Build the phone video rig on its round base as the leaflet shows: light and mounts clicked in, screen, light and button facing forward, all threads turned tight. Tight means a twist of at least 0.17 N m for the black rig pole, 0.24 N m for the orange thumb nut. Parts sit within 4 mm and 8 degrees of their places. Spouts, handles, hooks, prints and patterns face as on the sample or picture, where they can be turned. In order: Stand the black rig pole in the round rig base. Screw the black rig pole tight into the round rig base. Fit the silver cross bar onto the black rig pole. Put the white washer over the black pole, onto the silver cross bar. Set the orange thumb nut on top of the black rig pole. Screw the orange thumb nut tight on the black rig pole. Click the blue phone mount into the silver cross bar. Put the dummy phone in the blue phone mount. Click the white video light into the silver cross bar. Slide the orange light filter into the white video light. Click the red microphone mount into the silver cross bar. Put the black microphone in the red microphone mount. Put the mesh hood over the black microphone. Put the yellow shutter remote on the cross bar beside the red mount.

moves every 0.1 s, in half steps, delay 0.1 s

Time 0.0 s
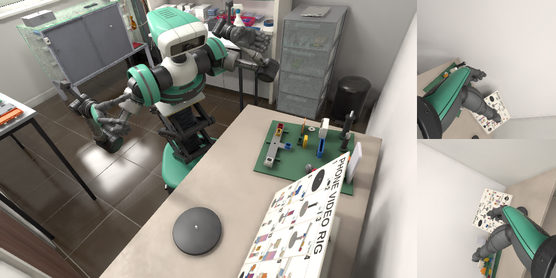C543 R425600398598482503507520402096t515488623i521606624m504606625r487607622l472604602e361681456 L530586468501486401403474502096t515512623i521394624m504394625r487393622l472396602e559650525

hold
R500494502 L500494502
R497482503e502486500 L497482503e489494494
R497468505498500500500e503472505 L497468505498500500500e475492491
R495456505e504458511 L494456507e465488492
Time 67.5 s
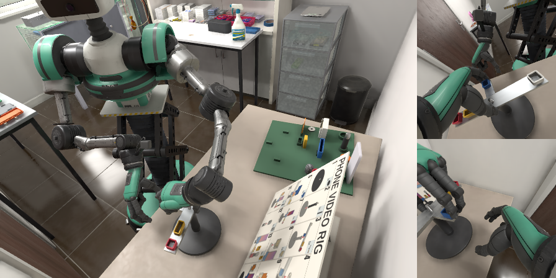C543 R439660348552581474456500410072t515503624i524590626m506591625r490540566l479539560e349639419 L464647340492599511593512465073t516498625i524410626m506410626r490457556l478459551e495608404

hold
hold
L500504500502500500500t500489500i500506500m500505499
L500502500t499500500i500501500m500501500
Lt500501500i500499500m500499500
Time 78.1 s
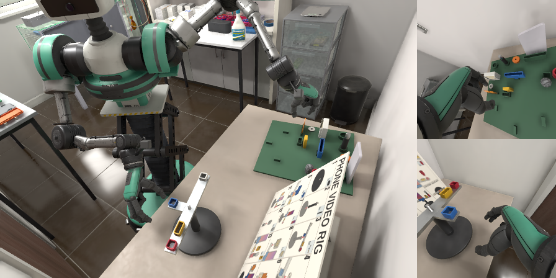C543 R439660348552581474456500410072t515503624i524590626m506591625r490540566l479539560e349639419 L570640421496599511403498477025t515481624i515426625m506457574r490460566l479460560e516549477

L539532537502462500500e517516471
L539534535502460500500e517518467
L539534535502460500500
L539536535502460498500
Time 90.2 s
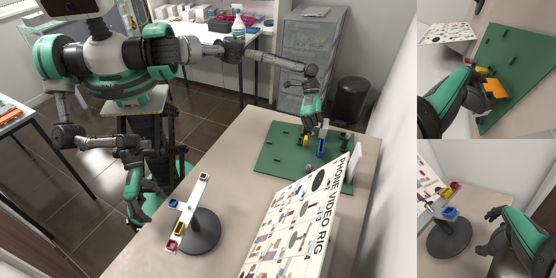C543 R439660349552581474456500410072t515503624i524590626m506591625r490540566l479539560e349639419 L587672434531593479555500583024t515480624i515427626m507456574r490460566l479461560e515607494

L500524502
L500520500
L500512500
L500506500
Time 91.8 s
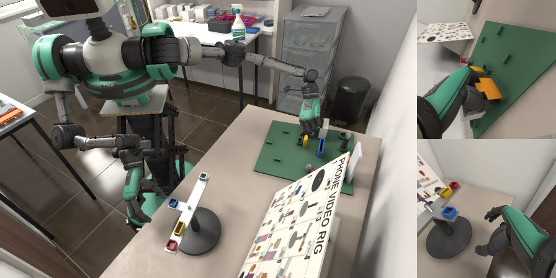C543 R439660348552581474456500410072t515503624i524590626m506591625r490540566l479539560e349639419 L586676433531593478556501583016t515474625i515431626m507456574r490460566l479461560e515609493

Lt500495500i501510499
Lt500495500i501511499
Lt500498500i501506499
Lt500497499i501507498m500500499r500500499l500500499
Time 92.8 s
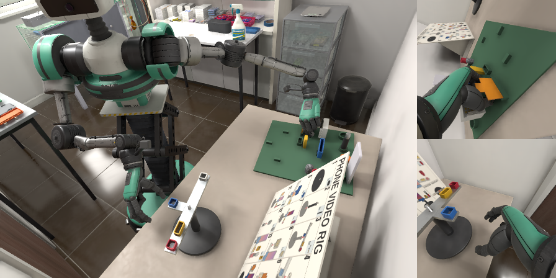C543 R439660348552581474456500410072t515503624i524590626m506591625r490540566l479539560e349639419 L586676433531593478556501583012t515472625i515435626m507456571r490460563l479460557e515609493

L503490503
L502482502
L498480502t500497499m500500499r500499499
L498486502i500502500
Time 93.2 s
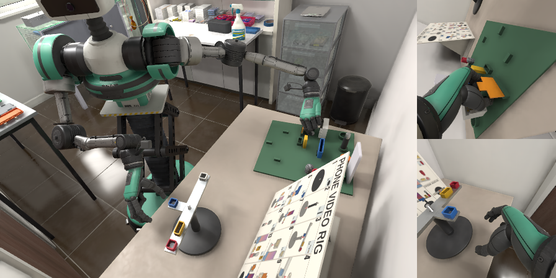C543 R440660349552581474456500410072t515503624i524590626m506591625r490540566l479539560e349639419 L587674434531593479555500583006t515469624i516441625m507456571r490460563l479460557e515607494

Lt500500501i500500501m499500504r500500503l500501503
Lt499498501i500503501
Lt500497500i501504500
Lt500494500i501506500
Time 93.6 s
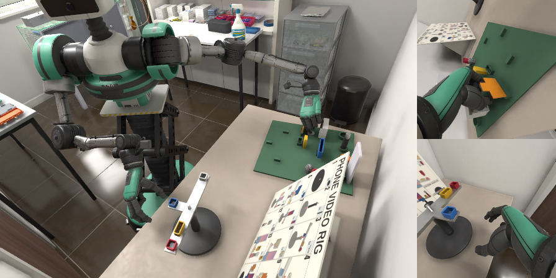C543 R439660348552581474456500410072t515503624i524590626m506591625r490540566l479539560e349639419 L587673434531593479555500583004t515468625i516442626m506456574r490460565l479461560e515607494

Lt500495500i501506500
Lt500496500
Lt500495500
L500498500t500495500
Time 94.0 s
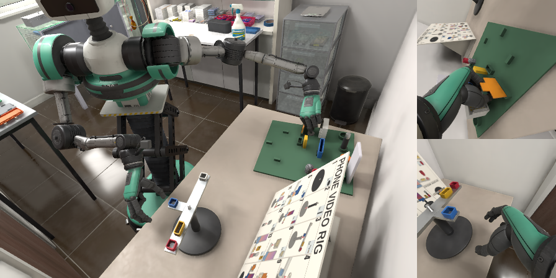C543 R439660348552581474456500410072t515503624i524590626m506591625r490540566l479539560e349639419 L587673434531593479555500583000t515463625i517450625m506456575r490460566l479461560e515607494

L500484500t500494500
L500468500t500497498i500502499m500500499r500500499l500500499
L500454502t500497498m500500498
L498450500t500498499
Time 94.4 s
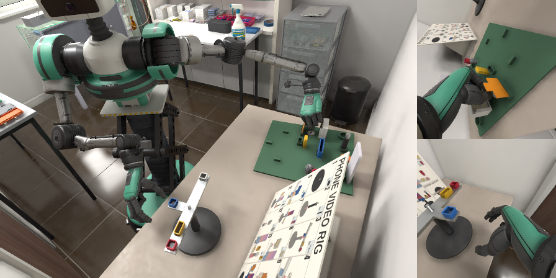C543 R440660348552581474456500410072t515503624i524590626m506591625r490540566l479539560e349639419 L587669434531593479555500583000t515461625i517450625m506456574r490460565l478461559e515605496

L500462500502496502500t500496499
L500480498503490505500
L502490498504482509500i500499500
L503490497506474511500
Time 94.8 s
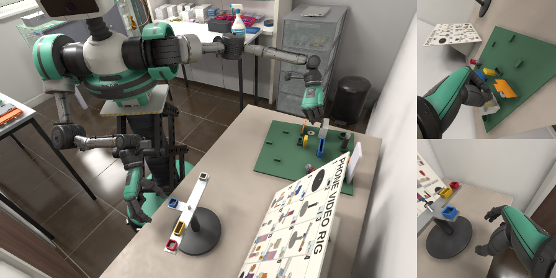C543 R439660349552581474456500410072t515503624i524590626m506591625r490540566l479539560e349639419 L587662434530594482552500586000t514463625i517452625m506456573r490460565l478461559e515602497

L503488497507470514500m500500501
L505488497507468516500t501496499
L505488497504466517500i500499500
L507488497504466517500t500496499i500498500
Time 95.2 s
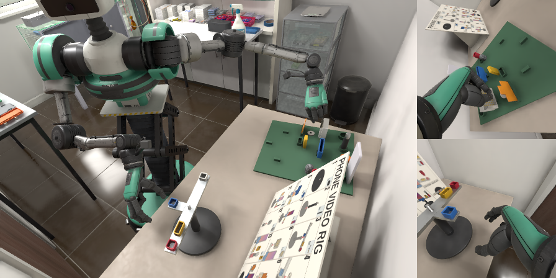C543 R439660349552581474456500410072t515503624i524590626m506591625r490540566l479539560e349639419 L587660434523597492532500595000t515463625i517451625m506456574r490460565l478461559e516599497

L508490500504466517500
L510490500502466517500
L511490498501466516500t500497499
L511490498501468516500
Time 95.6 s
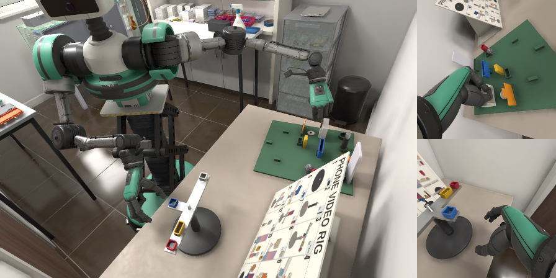C543 R439660348552581474456500410072t515503624i524590626m506591625r490540566l479539560e349639419 L589658434511599499508500600000t515462625i517451625m506456574r490460565l478461559e517596497

L511492498500468518500
L512492501498466518500
L512494501496466518500t500496499
L512494501497466516500
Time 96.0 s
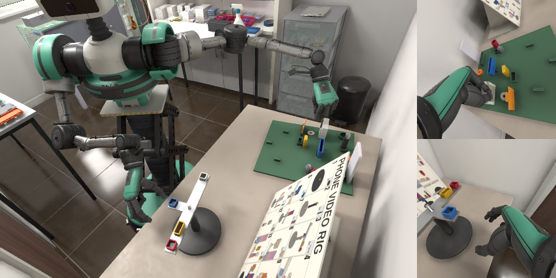C543 R439660348552581474456500410072t515503624i524590626m506591625r490540566l479539560e349639419 L590657434499600500485500599000t515463625i517451625m506456574r490460565l478461559e518594495

L513494499497466516500m500500499
L513494499494468517500
L514496501492468517500
L514498503493466515500t500497499
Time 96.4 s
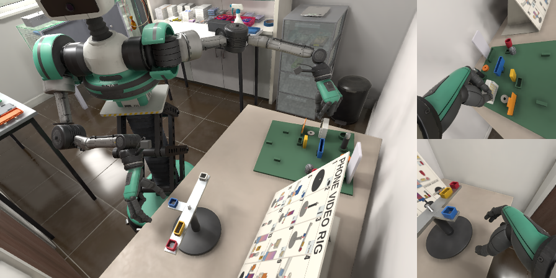C543 R439660348552581474456500410072t515503624i524590626m506591625r490540566l479539560e349639419 L593656433487599495462500593000t515462625i517451625m506456573r490460565l478461559e518593494

L512500501493466515500e502492500
Re500500500 L512500503491466514500
L512500503489466514500
L512504503489466514500t500496499
